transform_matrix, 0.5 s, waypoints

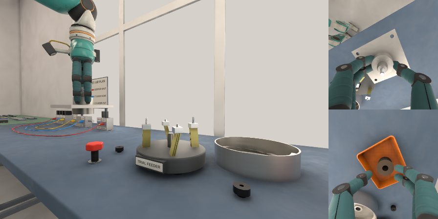R 365 -303 80, 1 -1 -100, -89 46 -1, 49, tips 0 -33 145, 12 33 146, -12 33 146. L 559 267 168, 0 0 -100, 84 54 0, 38, tips 0 28 145, 12 -28 146, -12 -28 146. Base. Camera 188 9 145, 99 10 -2, 10 -99 0
right matrix: -0.460 -0.888 0.011 0.365 -0.888 0.460 -0.010 -0.303 0.004 -0.014 -1.000 0.080; gripper: 0.049; thumb: 0.000 -0.033 0.145; index: 0.012 0.033 0.146; middle: -0.012 0.033 0.146
left matrix: -0.544 0.839 0.001 0.559 0.839 0.544 0.000 0.267 -0.001 0.001 -1.000 0.168; gripper: 0.038; thumb: 0.000 0.028 0.145; index: 0.012 -0.028 0.146; middle: -0.012 -0.028 0.146
base: 0.000 0.000 0.000

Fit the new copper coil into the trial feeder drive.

right matrix: -0.472 -0.882 0.010 0.436 -0.882 0.472 -0.012 -0.381 0.006 -0.015 -1.000 0.106; gripper: 0.053; thumb: 0.000 -0.036 0.145; index: 0.012 0.034 0.146; middle: -0.012 0.034 0.146
left matrix: -0.544 0.839 0.002 0.558 0.839 0.544 0.000 0.267 -0.001 0.002 -1.000 0.171; gripper: 0.023; thumb: 0.000 -0.004 0.131; index: 0.012 -0.003 0.137; middle: -0.012 -0.003 0.137
